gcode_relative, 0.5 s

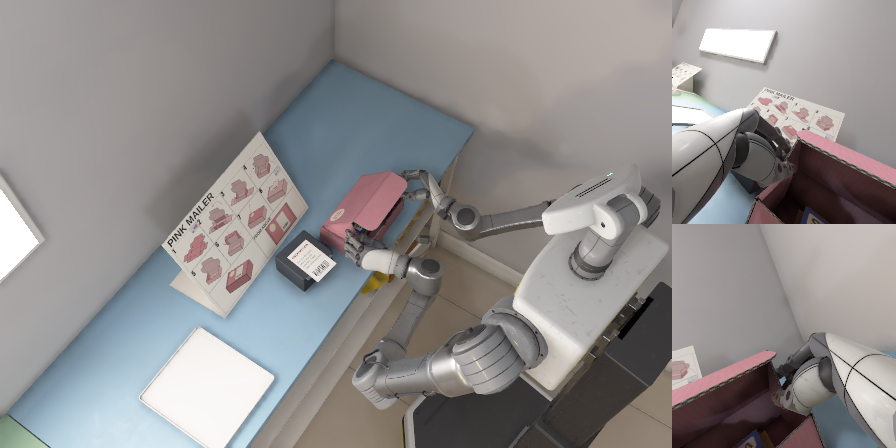R 626 -168 893, 77 50 -39, 63 -68 38, 12, tips 16 37 135, 26 72 139, 7 58 135, -11 56 131. L 595 32 895, 90 -23 -38, -38 -85 -38, 5, tips 17 -43 134, 27 -69 138, 7 -59 136, -11 -56 131. Base. Camera -33 771 2527, 36 -38 -85, -72 -69 1

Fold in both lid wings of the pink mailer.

T1 G91 G1 X-18.1 Y-33.3 Z22.6 A-4.3 B5.0 C3.6 S42.2
T1 M100 (thumb) -2.3 -15.7 -0.9
T1 M100 (index) -1.4 8.2 -3.7
T1 M100 (middle) -0.1 18.9 0.0
T1 M100 (ring) 0.0 20.5 0.9
T2 G91 G1 X-0.3 Y0.0 Z0.2 A0.0 B0.0 C0.0 S0.0
